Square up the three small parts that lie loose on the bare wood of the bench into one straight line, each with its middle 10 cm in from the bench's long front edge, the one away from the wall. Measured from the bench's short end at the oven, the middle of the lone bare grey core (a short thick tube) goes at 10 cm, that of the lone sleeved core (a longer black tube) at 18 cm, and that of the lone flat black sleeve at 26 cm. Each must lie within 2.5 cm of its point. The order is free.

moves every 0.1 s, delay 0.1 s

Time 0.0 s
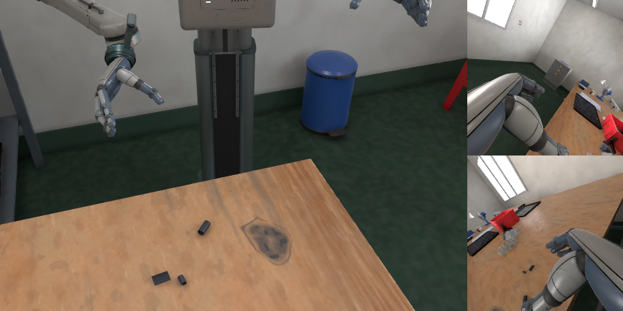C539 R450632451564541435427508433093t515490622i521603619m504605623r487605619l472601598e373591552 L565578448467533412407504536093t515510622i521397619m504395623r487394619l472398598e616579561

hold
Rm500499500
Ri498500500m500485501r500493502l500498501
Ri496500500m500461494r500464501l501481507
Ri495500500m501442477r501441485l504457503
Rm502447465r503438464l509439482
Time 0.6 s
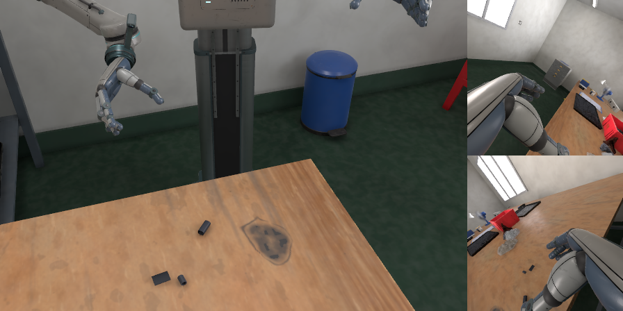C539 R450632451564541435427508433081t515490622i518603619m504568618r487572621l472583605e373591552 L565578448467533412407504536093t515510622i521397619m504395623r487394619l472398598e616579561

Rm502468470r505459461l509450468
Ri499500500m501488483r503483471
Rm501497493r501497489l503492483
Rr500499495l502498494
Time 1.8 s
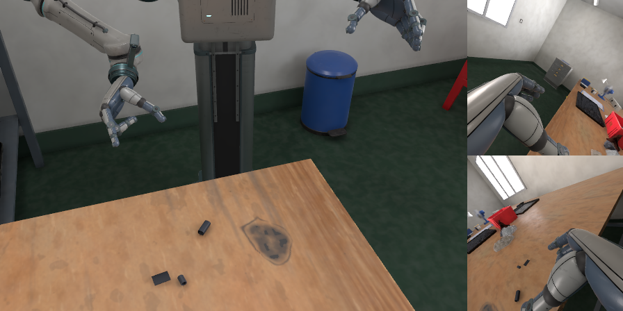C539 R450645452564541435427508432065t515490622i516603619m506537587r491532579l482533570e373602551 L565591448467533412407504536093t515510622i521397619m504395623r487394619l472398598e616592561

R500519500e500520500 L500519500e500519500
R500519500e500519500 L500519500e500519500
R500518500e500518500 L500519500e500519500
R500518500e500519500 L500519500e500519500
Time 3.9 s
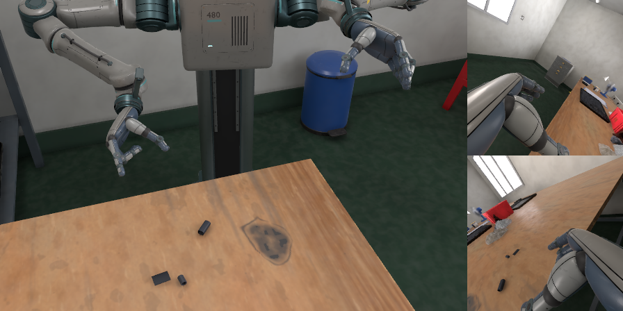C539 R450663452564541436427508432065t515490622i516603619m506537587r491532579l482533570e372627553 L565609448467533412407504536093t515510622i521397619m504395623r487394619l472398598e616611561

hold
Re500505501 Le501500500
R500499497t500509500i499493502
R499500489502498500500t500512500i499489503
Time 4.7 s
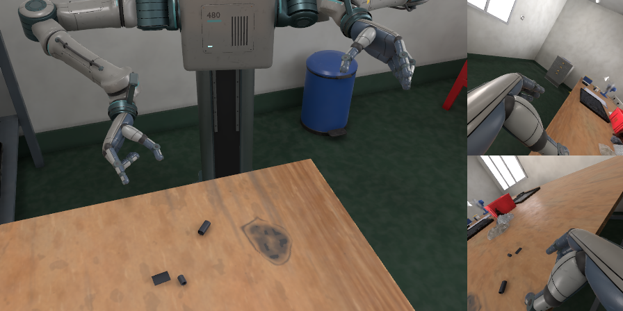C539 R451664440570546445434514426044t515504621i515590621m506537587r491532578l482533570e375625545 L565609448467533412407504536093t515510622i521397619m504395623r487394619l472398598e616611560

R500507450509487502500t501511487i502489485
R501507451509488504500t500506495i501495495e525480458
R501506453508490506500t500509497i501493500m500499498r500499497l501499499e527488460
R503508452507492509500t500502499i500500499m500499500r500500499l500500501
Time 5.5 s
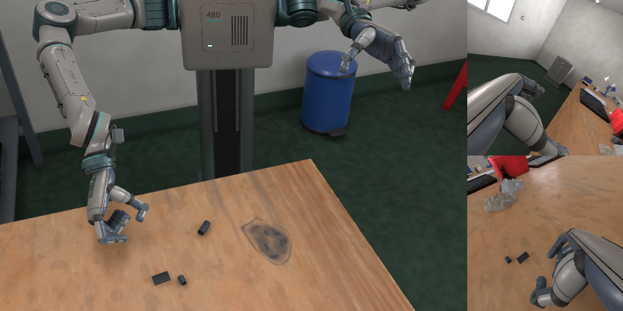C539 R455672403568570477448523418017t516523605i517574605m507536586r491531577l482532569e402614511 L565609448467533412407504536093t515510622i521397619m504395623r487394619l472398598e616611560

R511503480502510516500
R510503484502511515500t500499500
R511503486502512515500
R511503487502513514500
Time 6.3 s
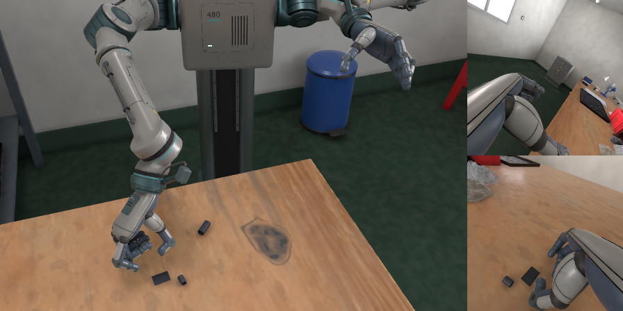C539 R463676390528591469421503439022t517520605i516576606m506537587r491531578l482532570e437613499 L565609448467533412407504536093t515510622i521397619m504395623r487394619l472398598e616611560

R503504495500505505500
hold
hold
R500500500
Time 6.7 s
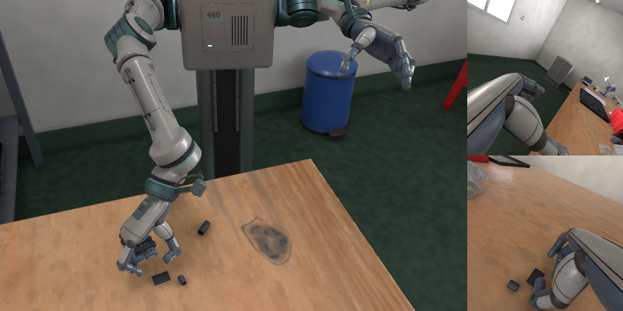C539 R464677388520593468417499444022t517520605i516576606m506537587r491531578l482532570e442616498 L565609448467533412407504536093t515510622i521397619m504395623r487394619l472398598e616611560

R500500500
hold
R502501500501504500500
R504502501501507499500
R505504501501506499500
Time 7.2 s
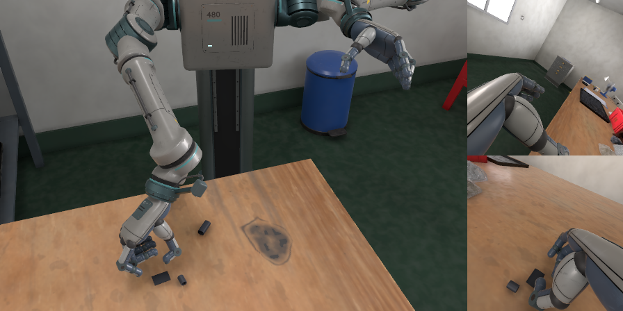C539 R465678389519593468415500447022t517520605i516576606m506537587r491531578l482532570e445618497 L565609448467533412407504536093t515510622i521397619m504395623r487394619l472398598e616611560

R504504501
R504504501
R503503500
R502505500
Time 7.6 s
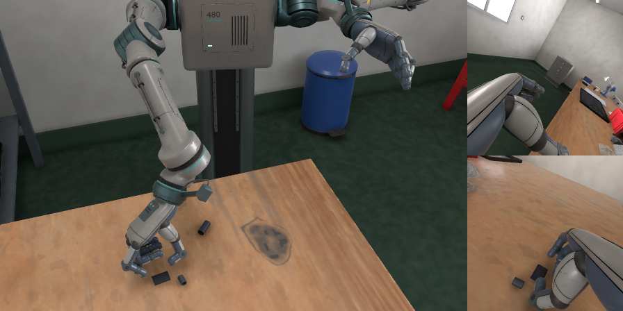C539 R466679389519593468413501450022t517520605i516576606m506537587r491531578l482532570e448620497 L565609448467533412407504536093t515510622i521397619m504395623r487394619l472398598e616611560

R502506499
R501506499
R501505499
R500505499
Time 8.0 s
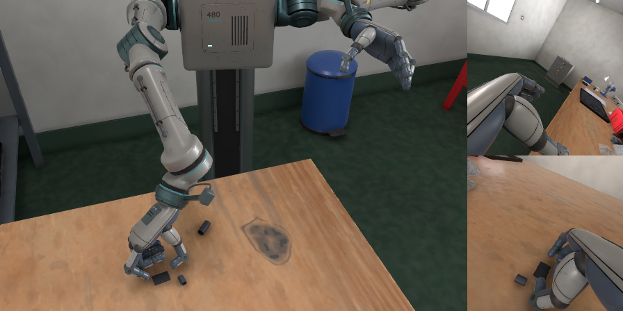C539 R467682389519593468413501450022t517520605i516576606m506537587r491531578l482532570e449622497 L565609448467533412407504536093t515510622i521397619m504395623r487394619l472398598e616611560

R500505500
R500506500
R499506500
R500506500
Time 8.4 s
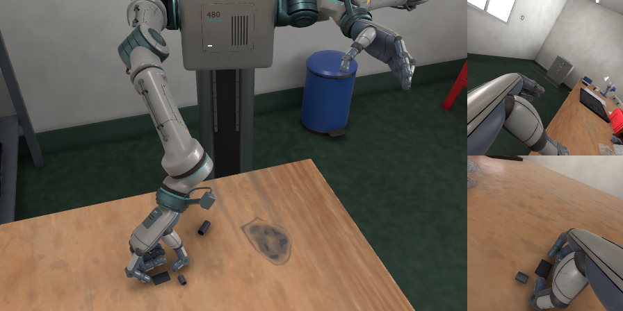C539 R467684388519593468413501450022t517520605i516576606m506537587r491531578l482532570e449623497 L565609448467533412407504536093t515510622i521397619m504395623r487394619l472398598e616611560

R500505500
R500500500
hold
hold
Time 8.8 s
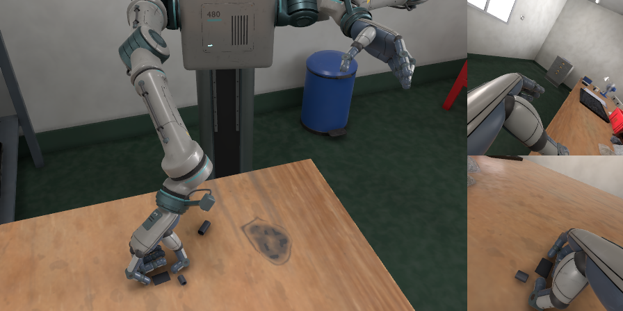C539 R467684389519593468413501450022t517520605i516576606m506537587r491531578l482532570e449623497 L565609448467533412407504536093t515510622i521397619m504395623r487394619l472398598e616611560

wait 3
R500501500
R500503500
hold
hold
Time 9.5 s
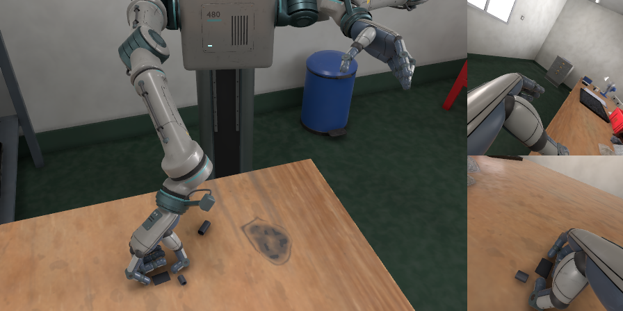C539 R467684389519593468413501450022t517520605i516576606m506537587r491531578l482532570e449624497 L565609448467533412407504536093t515510622i521397619m504395623r487394619l472398598e616611560

Rt499499500
hold
Rt500504499i501495500
hold
Ri500495500
Rt500504499i500495500
Ri500495500
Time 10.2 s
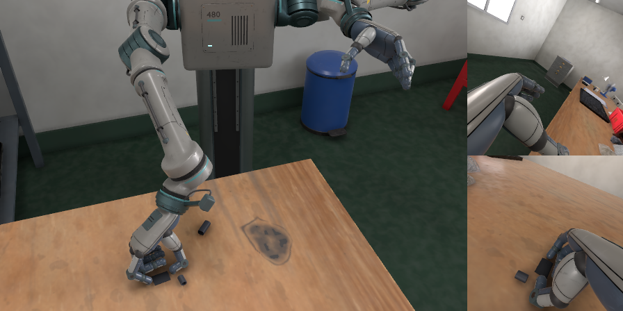C539 R467685388519593468413500450016t517523604i517572605m506537587r491531578l482532570e449624497 L565609448467533412407504536093t515510622i521397619m504395623r487394619l472398598e616611560

Rt501503500i501495500
Rt501503500i501495500
R501502500i501495500
Rt500499500i500499500
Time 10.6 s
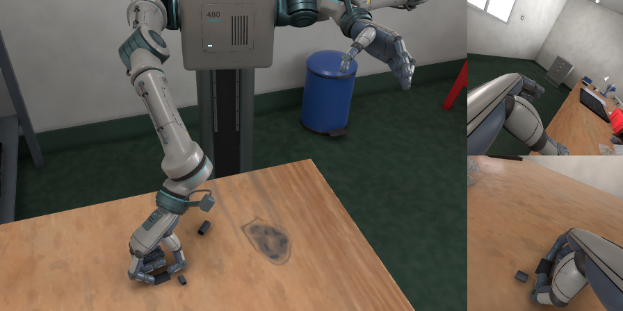C539 R467685388519593468413500450010t518526604i518566605m507537587r491531578l482532570e449624497 L565609448467533412407504536093t515510622i521397619m504395623r487394619l472398598e616611560

Rt500501499i500498499m500499498r500500497l501500499
Rm500498496r500499496l502499497
R501498500t500504499i500497499m500498496r500499496l502499496
R500493500m500498496r500499496l502499496
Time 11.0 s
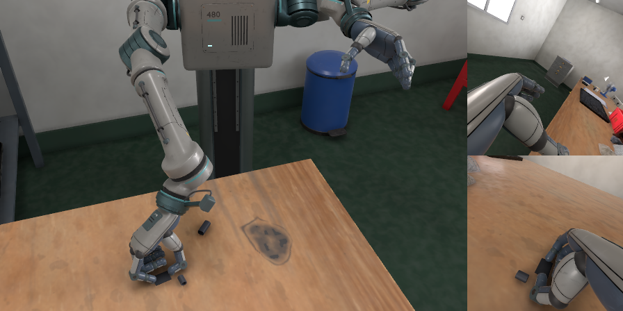C539 R467685388519593468413500450009t518526604i518566605m507535584r492531576l482531568e449624497 L565609448467533412407504536093t515510622i521397619m504395623r487394619l472398598e616611560

R500487500m500498496r500499496l501500497
R500484500t499502499m500499496r500499496l501500498
R500489500r500499496l500500498
Rm500500498
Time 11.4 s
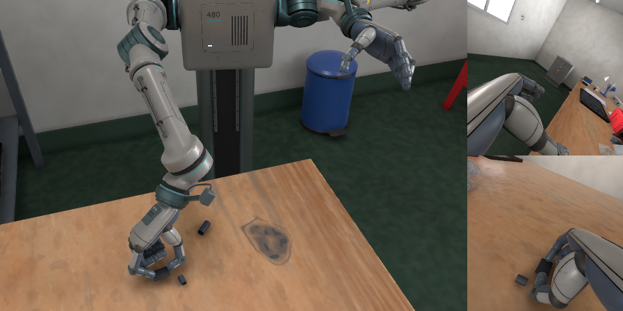C539 R467679388519593468413500450008t518527605i518566605m507533580r492530573l483531564e449620497 L565609448467533412407504536093t515510622i521397619m504395623r487394619l472398598e616611560

Rr500500497
hold
R501499500
R505496501500497500500
R510493502499494500500
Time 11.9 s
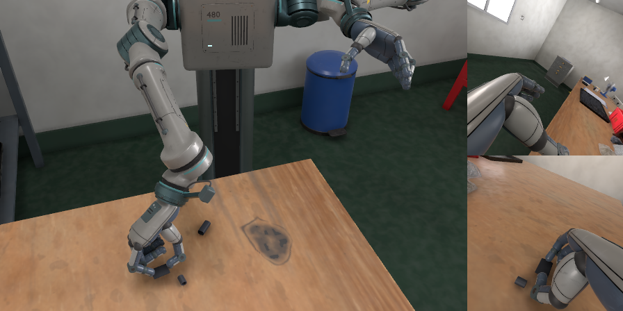C539 R468679388519593468413501450008t518527605i518566605m507533578r492530570l482530563e448620497 L565609448467533412407504536093t515510622i521397619m504395623r487394619l472398598e616611560

R518492504499490500500
R527492507498487500500
R535493508498484500500
R539494509498483500500
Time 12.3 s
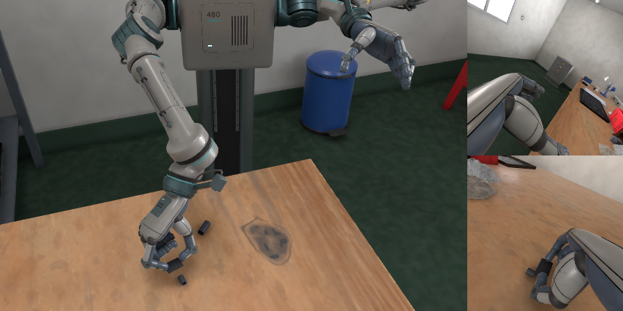C539 R477675391524592469423499437008t518527605i518566605m507533578r492530570l482530563e445614498 L565609448467533412407504536093t515510622i521397619m504395623r487394619l472398598e616611560

R541495509498483501500
R543496509497483500500
R544497510497482500500
R544499510498482500500
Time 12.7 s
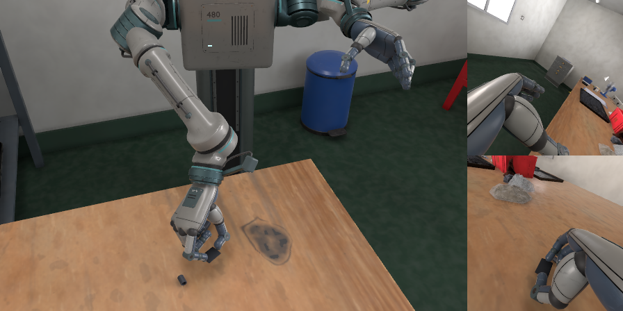C539 R495673395530591473442495419008t518527605i518566605m507533578r492530570l482530563e447611499 L565609448467533412407504536093t515510622i521397619m504395623r487394619l472398598e616611560

R544500510498483500500
R545501510498483500500
R545502510497483500500
R545504510497483500500
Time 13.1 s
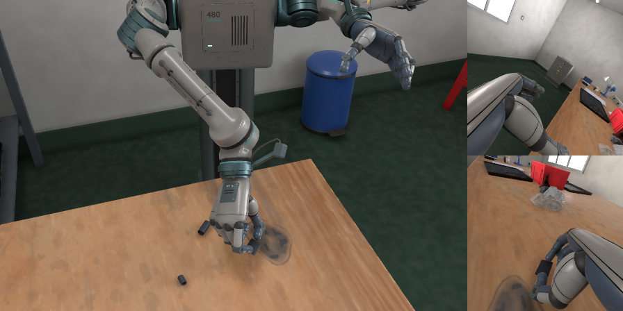C539 R515673399536591479464492407008t518527605i518566605m507533578r492530570l482530563e452614499 L565609448467533412407504536093t515510622i521397619m504395623r487394619l472398598e616611560

R544507510497482500500
R543509509498483500500
R537511507498485500500
R531514506498487500500
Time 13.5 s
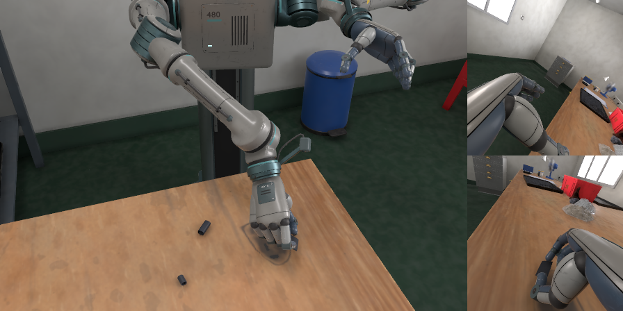C539 R534676404540590486489489401008t518527605i518566605m507533578r492530570l482530563e459621499 L565609448467533412407504536093t515510622i521397619m504395623r487394619l472398598e616611560

R522515504498491500500i501495498m500500499
R514515503r500500498l501501500
R507511502499499500500i501496498
R502507501r500500499
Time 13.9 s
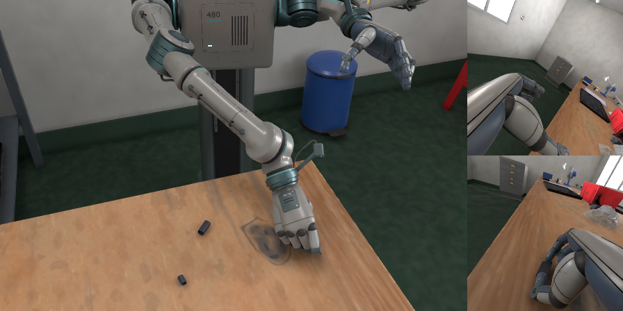C539 R542683406541590488500487401008t518527605i518566605m507534578r492530570l483531562e464627500 L565609448467533412407504536093t515510622i521397619m504395623r487394619l472398598e616611560

R500503500l501500501
hold
hold
R500502499t499501499i500497499
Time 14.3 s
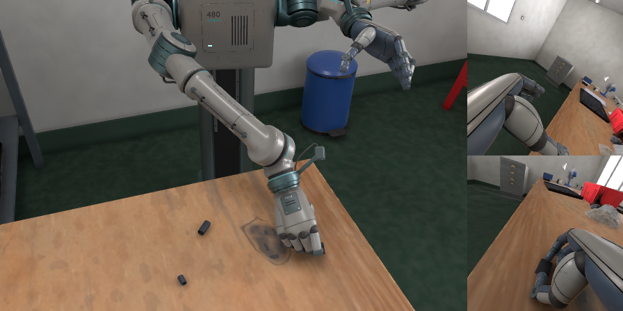C539 R543684406541590488500487401007t518528604i518566605m507534578r492530570l483531562e464627500 L565609448467533412407504536093t515510622i521397619m504395623r487394619l472398598e616611560

R500502499t499500500i500499500l500501500
Rt500499500i500501500l500501500
Rt500496500i500503500l500501500
R500501500t499494501i499506500l500499500
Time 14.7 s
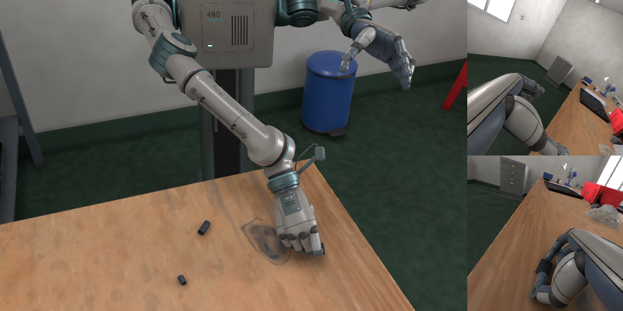C539 R542684406541590488500487401008t518527604i518567605m507534578r492530570l482531562e465628500 L565609448467533412407504536093t515510622i521397619m504395623r487394619l472398598e616611560

Rt498492501i499507500m500501504r500501503l500500504
Rt498493501m500502507
Rt498494501m500502507l500501506
R501501500t499502500i500496500m499502506r499501506l500501506
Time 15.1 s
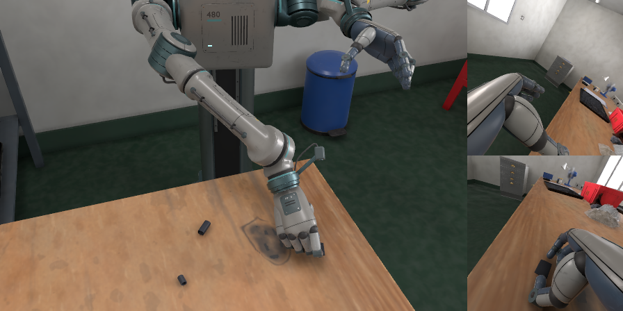C539 R542683406541590488500487401018t518522605i517574606m507535582r492531573l482531565e464627500 L565609448467533412407504536093t515510622i521397619m504395623r487394619l472398598e616611560

R501496500t499502499i500496499m500501502r499500504l500501504
R499489499t499504499i500496499m500499497r499499499l501500499
R491482497500504500500t500504499i500497499r500499496l502499496
R481480495501509499500i500497499m500498496r500499496
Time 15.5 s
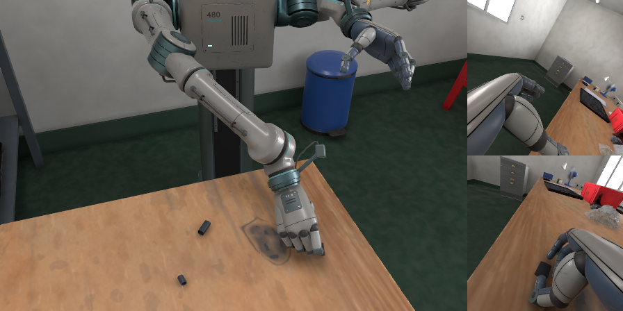C539 R542680406541590488500487401014t517524604i517570605m507535584r491530576l482532568e463624500 L565609448467533412407504536093t515510622i521397619m504395623r487394619l472398598e616611560

R469483492502514499500t500499500i500499500m500501504r500501503l500501504
R459487490503517499500t500502499i500497499m500501502r500501501l500501503
R453491488503518500500t501500500i500501501m500501503r500501503l500502504
R450494487502518500500m500501502l500501502
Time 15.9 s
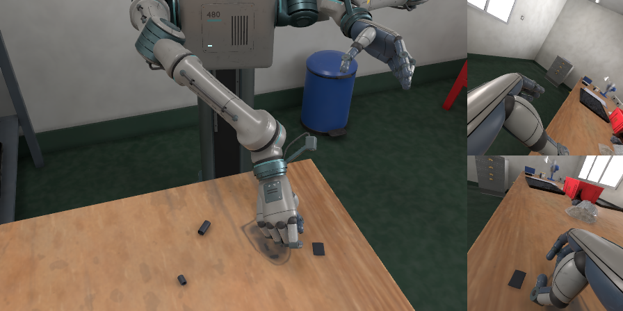C539 R527674402539590482478490403011t517526604i518568604m507535585r491531576l482532569e455616499 L565609448467533412407504536093t515510622i521397619m504395623r487394619l472398598e616611561

R450497487502517500500r500500501
R449499487502518499500
R450501487502518499500
R450503487503517500500
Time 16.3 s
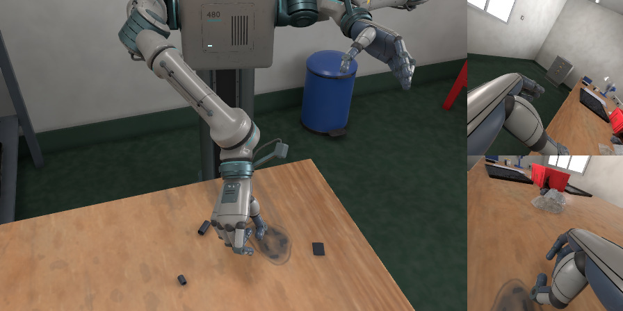C539 R505672396534590474453493412012t518526604i518569605m507536586r492531578l482532570e448612499 L565609448467533412407504536093t515510622i521397619m504395623r487394619l472398598e616611561

R450505486503517500500
R451507487502518500500
R457509489502516500500
R466510491501513500500
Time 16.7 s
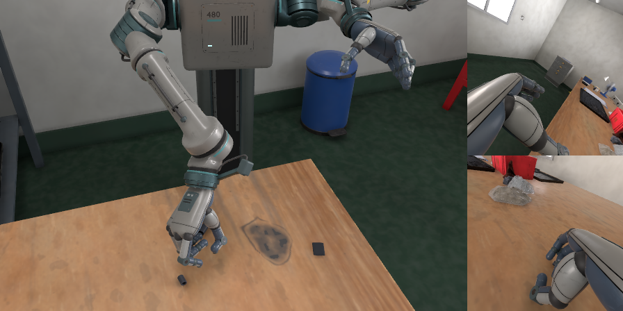C539 R484675390527591469432496427012t518526604i518569605m507536586r492531578l482532570e445615498 L565609448467533412407504536093t515510622i521397619m504395623r487394619l472398598e616611560

R477512494501508501500
R487511496500504501500
R495507498
R499502500500500500500
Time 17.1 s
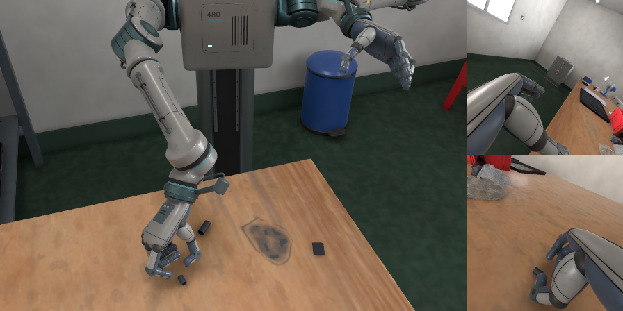C539 R475680387524592468424497435012t518526604i518569605m507536586r492531578l482532570e446619497 L565609448467533412407504536093t515510622i521397619m504395623r487394619l472398598e616611560

hold
hold
R504504498
R507508497500501500500
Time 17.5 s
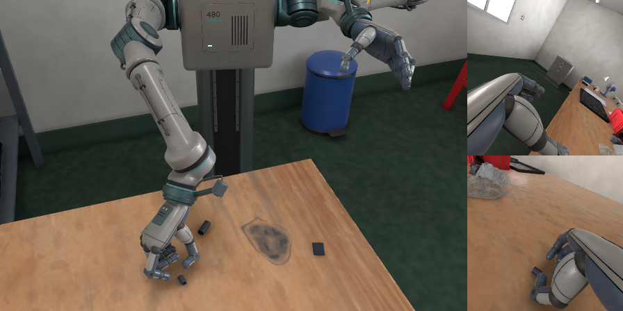C539 R475680387524592468424497435012t518526604i518569605m507536586r492531578l482532570e446620497 L565609448467533412407504536093t515510622i521397619m504395623r487394619l472398598e616611560

R507510498
R504509498
R501508499
R500506499
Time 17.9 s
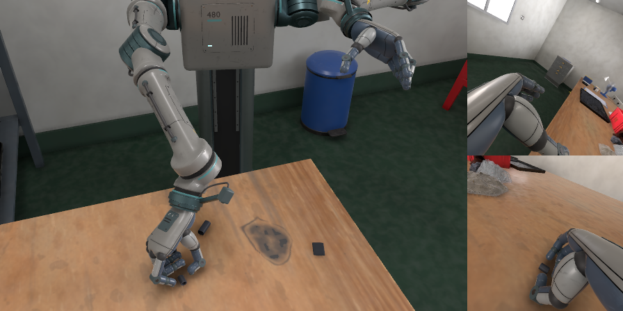C539 R477684386524592468424497435012t518526604i518569605m507536586r492531578l482532570e450624497 L565609448467533412407504536093t515510622i521397619m504395623r487394619l472398598e616611560

R500504500
hold
Rt499500501
hold
